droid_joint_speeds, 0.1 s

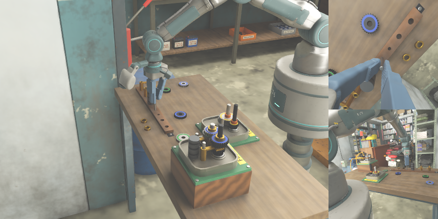R joints -3 58 69 0 53 60, 723 41 865, 0 0 -100, 84 55 1, 8. Torso joints 196. Base. Camera 846 1301 1567, -11 -85 -51, -99 13 0

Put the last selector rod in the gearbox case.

[0.00, -0.04, -0.02, 0.00, 0.06, 0.00, 1.00, 0.000, 0.000, 0.000, 0.00]
